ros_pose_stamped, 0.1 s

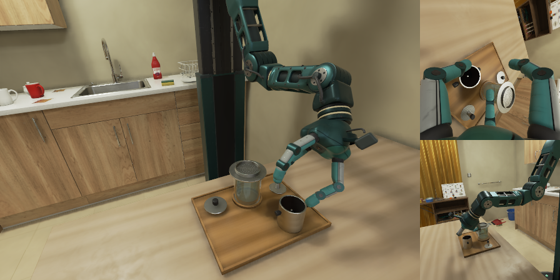R 601 -109 125, 15 -76 -63, -79 -47 38, 79, tips 0 -48 153, 42 24 153, -42 24 153. Base. Camera 861 -341 393, -86 23 -45, 29 95 -6
pose: {position: {x: 0.6014, y: -0.1086, z: 0.1245}, orientation: {x: 0.821, y: -0.378, z: 0.250, w: 0.348}}
gripper: {position: 0.0791}
thumb: {thumb_x: 0.0000, thumb_y: -0.0475, thumb_z: 0.1526}
index: {index_x: 0.0416, index_y: 0.0240, index_z: 0.1529}
middle: {middle_x: -0.0416, middle_y: 0.0240, middle_z: 0.1528}
base: {forward: 0.0000, left: 0.0000, turn_left: 0.000}

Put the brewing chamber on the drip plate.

pose: {position: {x: 0.6070, y: -0.1051, z: 0.1122}, orientation: {x: 0.809, y: -0.361, z: 0.270, w: 0.376}}
gripper: {position: 0.0795}
thumb: {thumb_x: 0.0000, thumb_y: -0.0477, thumb_z: 0.1526}
index: {index_x: 0.0411, index_y: 0.0243, index_z: 0.1528}
middle: {middle_x: -0.0415, middle_y: 0.0241, middle_z: 0.1529}
base: {forward: -0.0002, left: 0.0000, turn_left: 0.000}
